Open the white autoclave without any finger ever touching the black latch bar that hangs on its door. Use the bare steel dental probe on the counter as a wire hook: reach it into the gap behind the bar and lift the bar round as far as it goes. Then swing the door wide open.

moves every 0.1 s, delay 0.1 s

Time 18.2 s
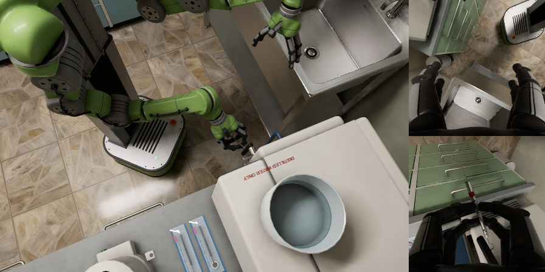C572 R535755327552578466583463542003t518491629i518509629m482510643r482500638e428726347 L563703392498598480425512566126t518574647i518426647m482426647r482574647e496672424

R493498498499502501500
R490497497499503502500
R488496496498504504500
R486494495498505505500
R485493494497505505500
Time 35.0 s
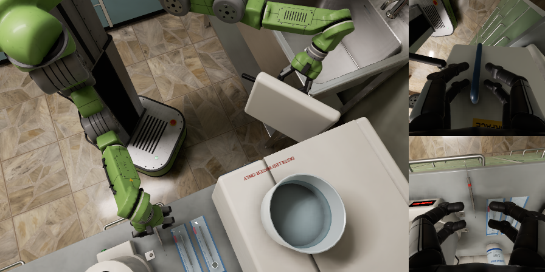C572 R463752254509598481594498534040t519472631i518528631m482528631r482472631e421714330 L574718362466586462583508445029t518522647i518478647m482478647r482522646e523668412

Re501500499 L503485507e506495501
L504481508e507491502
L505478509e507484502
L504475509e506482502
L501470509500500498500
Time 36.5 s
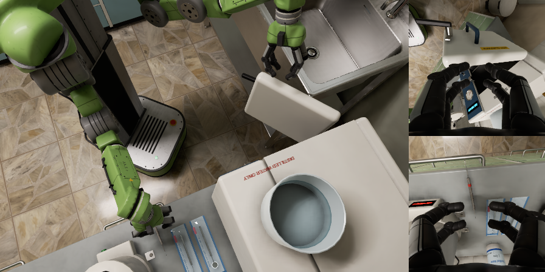C572 R463752254509598482594498534040t519472631i518528631m482528631r482472631e421714330 L557675356518590459584465459027t518521647i518479647m482479647r482521646e497668412

L466517465502499484500
L474532472503500485500
L485541483504501488500
L494542495504501492500
L502534505502501496500
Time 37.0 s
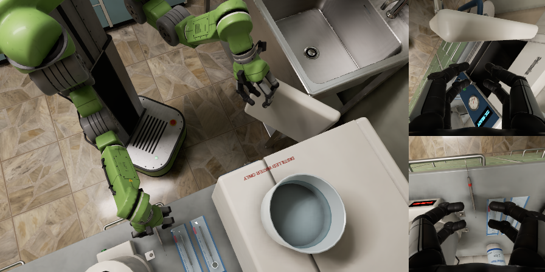C572 R462752254509598482594497534040t519472631i518528631m482528631r482472631e421714330 L544689341542583464572445458027t518521647i518479647m482479647r482521646e480688405

L506522512
L509510516500500500500
L509503518
L509500519501500499500
L508499520
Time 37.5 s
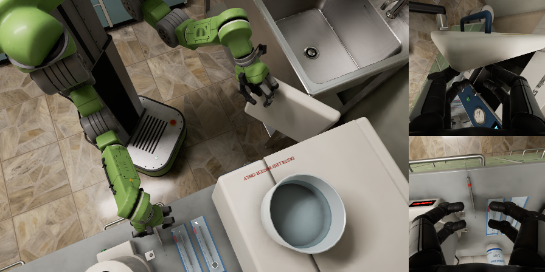C572 R463752254509598482594498534040t519472631i518528631m482528631r482472631e421714330 L548698348544583465571444457027t518521647i518479647m482479647r482521646e478696409

L510499524502499499500i500500499
L512500528503498498500
L515500532504498497500
L518499533504499498500
L521499533504499498500
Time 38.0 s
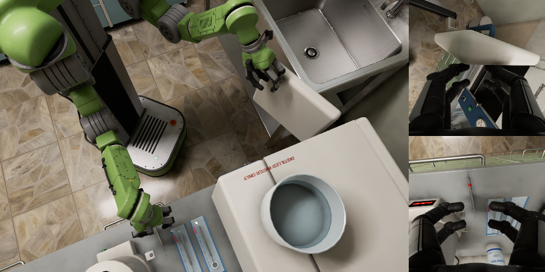C572 R463752254509598482594497534040t519472631i518528631m482528631r482472631e421714330 L555698361547583470570444455027t518521647i518479646m482479647r482521646e479697415

L523500531504498498500
L525499529504498498500
L527499526504498498500
L529500525503499497500
L530499523502499496500
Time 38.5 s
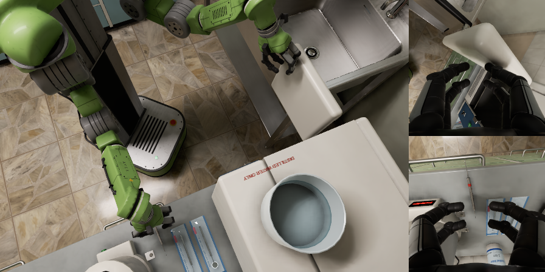C572 R463752254509598481594497534040t519472631i518528631m482528631r482472631e421714330 L569698376551583477569445453027t518521647i518479646m482479647r482521646e484695418

L530499520501499496500
L528499516501499496500
L524500513501499496500
L518499509500499496500
L512499506
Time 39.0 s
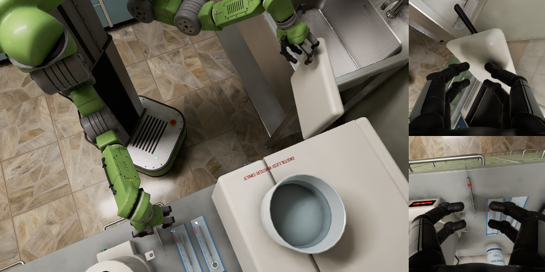C572 R463752254509598481594498534040t519472631i518528631m482528631r482472631e421714330 L585698385556580480566442453026t518521647i518479646m482479647r482521646e492694420

L506499503500500498500
L502499502
hold
hold
L496500501
L491500502
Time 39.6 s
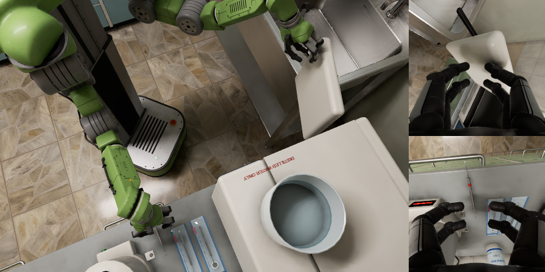C572 R463752254509598481594498534040t519472631i518528631m482528631r482472631e421714330 L588698386558579480565440453026t518521647i518479646m482479647r482521646e494695421

L484499502
L476498503
L469495505
L464492507
L461487509
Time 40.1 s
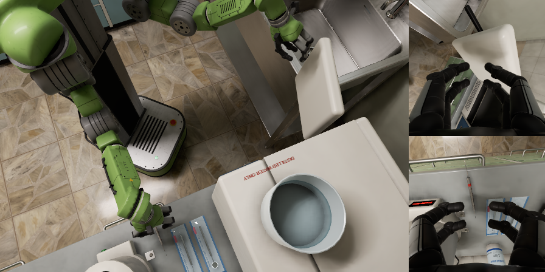C572 R463752254509598481594498534040t519472631i518528631m482528631r482472631e421714330 L580698387558579479565440453026t518521647i518479646m482479647r482521646e487698422

L460484511
L462483511
L466485510
L475489508
L484493505
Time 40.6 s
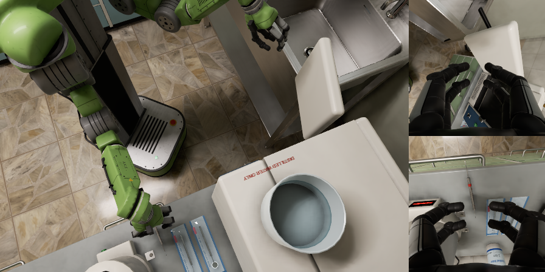C572 R463752254509598481594498534040t519472631i518528631m482528631r482472631e421714330 L560690392559578479564440453026t518521647i518479646m482479647r482521646e474698426

L492496503
hold
hold
hold
hold
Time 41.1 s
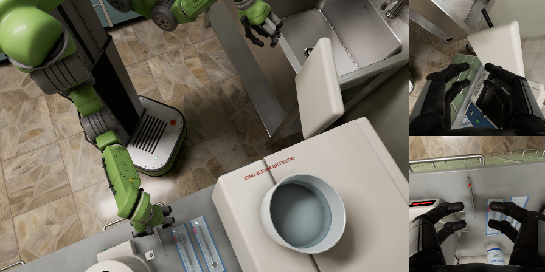C572 R463752254509598481594498534040t519472631i518528631m482528631r482472631e421714330 L554688393558579480565440453026t518521647i518479646m482479647r482521646e473697427

hold
hold
hold
hold
hold
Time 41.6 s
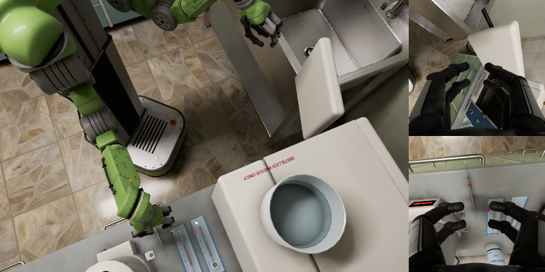C572 R463752254509598481594498534040t519472631i518528631m482528631r482472631e421714330 L554688393558579480565440453026t518521647i518479646m482479647r482521646e473697427

hold
hold
hold
hold
hold
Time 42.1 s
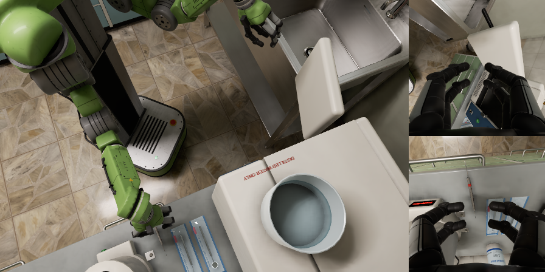C572 R463752254509598481594498534040t519472631i518528631m482528631r482472631e421714330 L554688393558579480565440453026t518521647i518479646m482479647r482521646e473697427

done
